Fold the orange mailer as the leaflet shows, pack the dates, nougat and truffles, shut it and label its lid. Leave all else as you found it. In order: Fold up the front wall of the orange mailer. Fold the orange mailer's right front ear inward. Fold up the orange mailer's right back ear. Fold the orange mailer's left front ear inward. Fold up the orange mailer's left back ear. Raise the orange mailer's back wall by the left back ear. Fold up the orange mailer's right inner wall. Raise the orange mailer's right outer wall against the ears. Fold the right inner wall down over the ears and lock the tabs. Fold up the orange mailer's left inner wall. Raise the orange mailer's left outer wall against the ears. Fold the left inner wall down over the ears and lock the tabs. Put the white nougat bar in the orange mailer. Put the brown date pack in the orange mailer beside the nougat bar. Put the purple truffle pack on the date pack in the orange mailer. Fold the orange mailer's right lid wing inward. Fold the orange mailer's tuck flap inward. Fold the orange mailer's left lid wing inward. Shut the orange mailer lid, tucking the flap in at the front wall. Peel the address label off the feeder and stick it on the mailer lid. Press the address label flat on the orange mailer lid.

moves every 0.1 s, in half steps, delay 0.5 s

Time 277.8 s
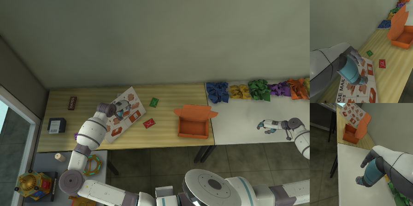C562 R702901409493600504416491553023t522528653i522588654m509554593e723809293 L440854427504600497451500413060t521482653i530402655m506402654e385793302

B525540480
B525540481
B524540481
B523540481
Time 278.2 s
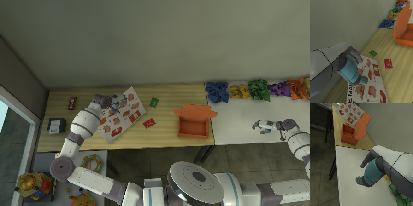C562 R692901409493600505419491557023t522528653i522588654m509554593e707809292 L432854441504600497447500415060t521482653i530402655m506402654e370793319

B523539481
B522537483
B521536484
B520534484
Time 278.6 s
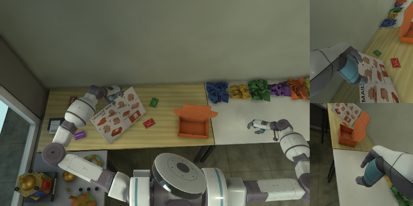C562 R682901410493600505422491562023t522528653i522588654m509554593e691809292 L425854457504600496442499419060t521482653i530402655m506402654e356793338

B520532484
B518530485
B517528487
B515525488
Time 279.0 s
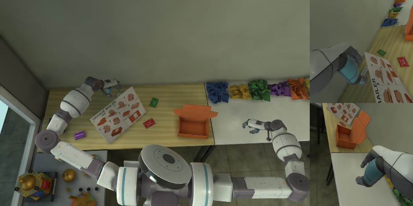C562 R673900411494600506425492566023t522528653i522588654m509554593e676809293 L418854471504600496438500422060t521482653i530402655m506402654e344793356

B513523489
B511520491
B510517492
B509514494
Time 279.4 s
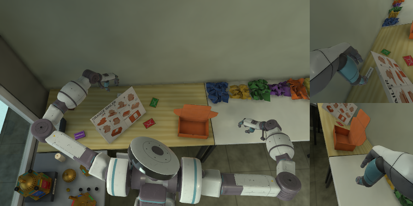C562 R666901412494600506428492569023t522528653i522588654m509554593e664809294 L414854484504600496434499425060t521482653i530402655m506402654e335793372

B507511495
B504508496
B502504497
hold
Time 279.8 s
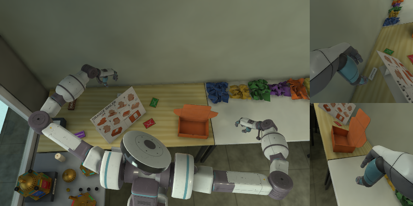C562 R660901413494600506430492571023t522528653i522588654m509554593e656809295 L411854492504600496432499427060t521482653i530402655m506402654e329793382

hold
hold
hold
hold
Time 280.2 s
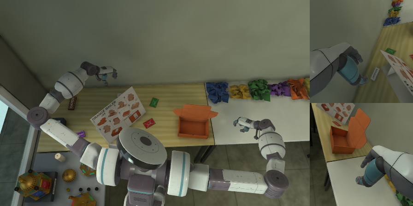C562 R658901414494600506431492572023t522528653i522588654m509554593e652809295 L410854497504600496431499428060t521482653i530402655m506402654e327793387

hold
hold
hold
L498536513500496497500i500499500m500499500
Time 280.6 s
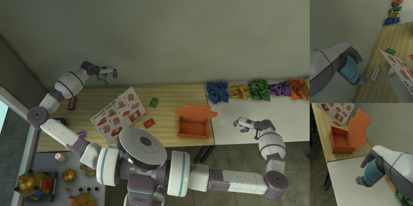C562 R659901413494600506431491572023t522528653i522588654m509554593e652809295 L410853496504600496431500428060t521482653i530402655m506402654e327793387

L492572527501492496500t500501500
L491596533499492494500i500499500e510522523
L491594533501492496500m500499500e510518520
L495594524501492496500e510520520
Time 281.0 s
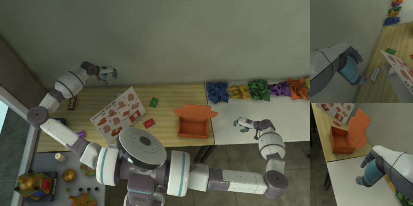C562 R658901414494600506431492572023t522528653i522588654m509554593e652809295 L410854496504600496431500428060t521482653i530402655m506402654e327793387

L499594514501492498500
L501594508501492498500
L504596505503492500500
L503598502502492501500
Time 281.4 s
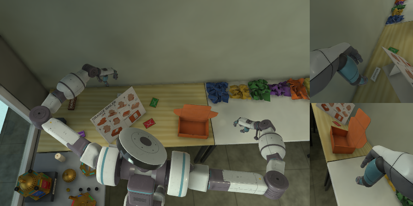C562 R658901414494600506431492572023t522528653i522588654m509554593e652809295 L409868502507600496434501425061t521483653i530401655m506401654e329797391

L506596502502492501500
L505594504500492500500
L503590502500492500500
L502558501
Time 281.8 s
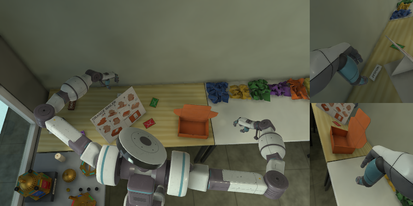C562 R658901413494600506431492572023t522528653i522588654m509554593e652809295 L409887505509600496439502421062t521483653i530401655m506401654e331802395

hold
L500498500
hold
hold
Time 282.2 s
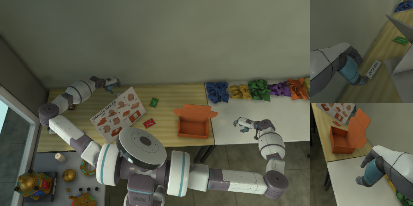C562 R658901414494600506431492572023t522528653i522588654m509554593e652809295 L410907506509600496444502417062t521483653i530401655m506401654e334808400

hold
L502502501
L502502501
hold
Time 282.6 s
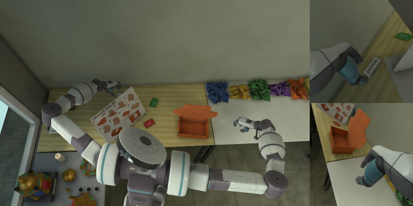C562 R658901414494600506431492572023t522528653i522588654m509554593e652809295 L410912506509600497445502417062t521483653i530401655m506401654e334809400

hold
L506524505500492500500
L512548507500482500500e512522514
L516564509500476500500
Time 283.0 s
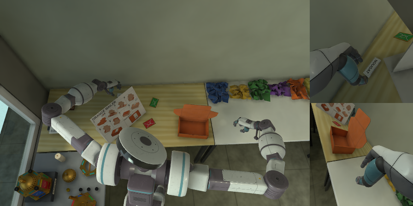C562 R658901414494600506431492572023t522528653i522588654m509554593e652809295 L410913506509600497445502417062t521483653i530401655m506401654e335809401

L516560512503474500500
L516554509502472501500
L515548506502470501500
L515540506503474500500
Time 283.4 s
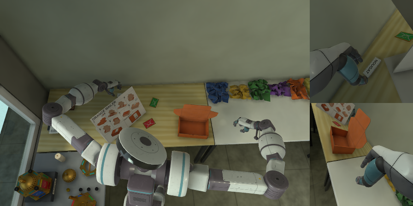C562 R658901413494600506431492572023t522528653i522588654m509554593e652809295 L412917506509600497450502414062t521483653i530401655m506401654e336811402

L515534504503482500500
L514528501502490501500
L513522500
L508514499500498500500
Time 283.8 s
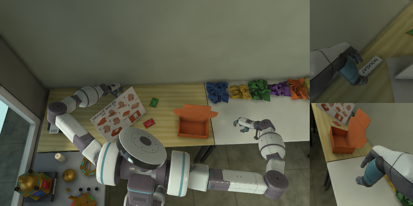C562 R658901414494600506431492572023t522528653i522588654m509554593e652809295 L415929508509600499468502405062t521483653i530401655m506401654e340817406

hold
hold
hold
hold
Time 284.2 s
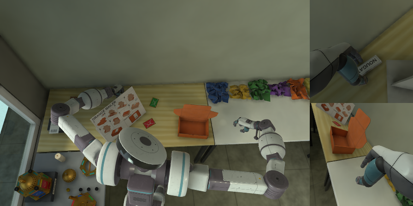C562 R658901414494600506431492572023t522528653i522588654m509554593e652809295 L418935509509600500476502403062t521483653i530401655m506401654e342823408

L500504503
L499506504
L499506504
hold
hold
